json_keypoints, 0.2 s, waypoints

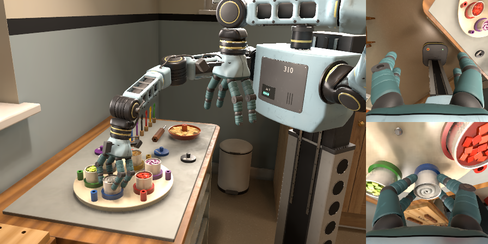R 634 -103 75, 25 11 -96, -42 91 0, 35, tips 19 -25 131, 19 26 131, -19 28 131, -19 -27 131. L 411 141 335, 0 0 -100, 0 -100 0, 112, tips 19 66 131, 19 -66 131, -19 -66 131, -19 66 131. Base. Camera 854 746 561, -44 -83 -33, -89 46 2
{"right": {"points": [604.9, -116.4, 190.2, 645.9, -128.3, 74.7, 622.8, -77.9, 74.6], "thumb": [18.8, -25.2, 130.7], "index": [18.6, 26.4, 131.0], "middle": [-18.6, 28.2, 131.2], "ring": [-18.6, -27.2, 131.1]}, "left": {"points": [411.5, 140.4, 454.5, 411.2, 74.7, 334.5, 411.2, 206.4, 334.6], "thumb": [18.6, 66.1, 131.0], "index": [18.6, -66.1, 131.0], "middle": [-18.6, -66.1, 131.0], "ring": [-18.6, 66.1, 131.0]}, "base": [0.0, 0.0, 0.000]}

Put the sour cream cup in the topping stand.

{"right": {"points": [604.8, -116.0, 195.4, 648.3, -133.0, 79.9, 620.2, -72.2, 79.8], "thumb": [18.8, -33.2, 130.7], "index": [18.6, 34.4, 131.0], "middle": [-18.6, 35.2, 131.2], "ring": [-18.6, -35.2, 131.1]}, "left": {"points": [411.7, 140.5, 454.5, 411.3, 74.7, 334.5, 411.3, 206.4, 334.6]}}
